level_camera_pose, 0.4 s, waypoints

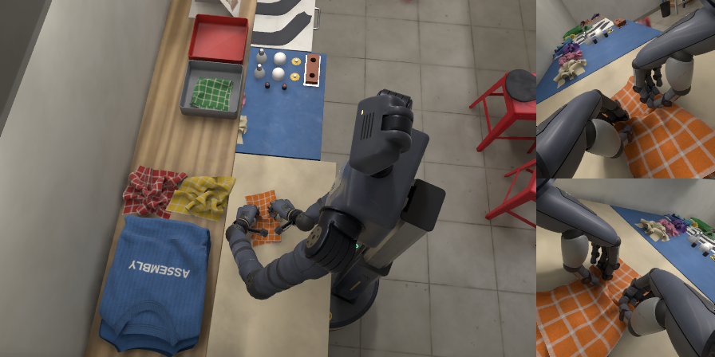R 47 1769 589, -26 97 -2, -49 -11 87, 0, tips 17 48 118, 20 61 123, 4 63 123, -12 66 121, -27 67 110. L -24 1768 577, 24 97 8, -12 11 -99, 0, tips 17 -47 118, 20 -60 123, 4 -62 123, -12 -66 121, -27 -66 109. Base. Camera 1784, 1 92 39, 100 -1 0
R512942397474597498451489587000t500500500i500500500m500500500r500500500l500500500 L494942394524597508488511401000t500500500i500500500m500500500r500500500l500500500 B500500500

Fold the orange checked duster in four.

R512943396473596500451487586000t502513495i500488497m500494499r500497500l500496500 L494943393525596511489514402000t501489497i500511497m500506499r500502499l500507500
